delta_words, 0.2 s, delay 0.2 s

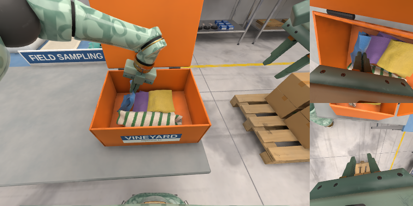R 306 184 263, 0 97 26, -32 -25 91, 35. L -91 365 361, -38 92 -1, 92 38 3, 3. Base. Head 0 52. Camera 467, 0 78 62, 100 0 0

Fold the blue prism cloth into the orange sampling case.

R right 0 L right 39 down 15 away 1 tipleft 2 open 2 B500500500
